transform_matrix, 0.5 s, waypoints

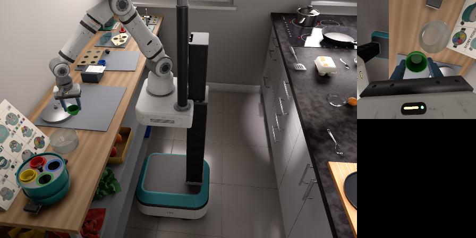R 432 307 227, 0 -2 -100, 96 27 -1, 55. Base. Camera -191 1341 1106, 9 -75 -66, -99 -11 -1
matrix: -0.268 0.963 -0.002 0.432 0.963 0.268 -0.016 0.307 -0.015 -0.006 -1.000 0.227; gripper: 0.055
base: 0.000 0.000 0.000

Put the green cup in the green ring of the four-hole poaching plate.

matrix: -0.366 0.931 0.006 0.439 0.931 0.366 -0.012 0.492 -0.013 0.001 -1.000 0.239; gripper: 0.053
